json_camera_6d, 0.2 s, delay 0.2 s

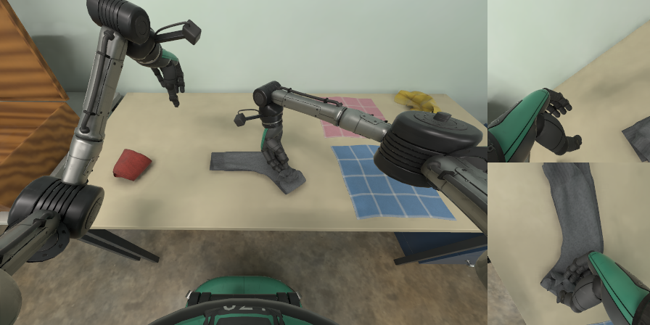R 120 13 565, 51 86 -3, -29 20 94, 24, tips 15 27 124, 21 66 125, 4 67 125, -13 67 122, -28 68 110. L -181 -186 495, -1 61 79, 6 79 -61, 51, tips 15 -14 124, 21 -79 125, 4 -80 125, -12 -80 121, -27 -82 109. Base. Head 0 45. Camera 1284, 0 -61 -79
{"right": {"position": [0.120, 0.013, 0.565], "rotation": [-0.810, 0.469, -0.353, -0.290, 0.203, 0.935], "gripper": 0.024, "thumb": [0.015, 0.027, 0.124], "index": [0.021, 0.066, 0.125], "middle": [0.004, 0.067, 0.125], "ring": [-0.013, 0.067, 0.122], "little": [-0.028, 0.068, 0.110]}, "left": {"position": [-0.181, -0.186, 0.495], "rotation": [0.998, -0.045, 0.041, 0.061, 0.789, -0.611], "gripper": 0.051, "thumb": [0.015, -0.014, 0.124], "index": [0.021, -0.079, 0.125], "middle": [0.004, -0.080, 0.125], "ring": [-0.012, -0.080, 0.121], "little": [-0.027, -0.082, 0.109]}, "base": [0.000, 0.000, 0.000], "head": [0.001, 0.786]}

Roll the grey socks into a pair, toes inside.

{"right": {"position": [0.110, 0.000, 0.572], "rotation": [-0.809, 0.466, -0.358, -0.370, 0.069, 0.926], "gripper": 0.029, "thumb": [0.015, 0.024, 0.124], "index": [0.021, 0.069, 0.125], "middle": [0.004, 0.070, 0.125], "ring": [-0.013, 0.070, 0.122], "little": [-0.028, 0.071, 0.110]}, "left": {"position": [-0.181, -0.186, 0.495], "rotation": [0.998, -0.045, 0.041, 0.061, 0.789, -0.611], "gripper": 0.051, "thumb": [0.015, -0.014, 0.124], "index": [0.021, -0.080, 0.125], "middle": [0.004, -0.081, 0.125], "ring": [-0.013, -0.080, 0.121], "little": [-0.027, -0.082, 0.109]}, "base": [0.000, 0.000, 0.000], "head": [0.002, 0.786]}
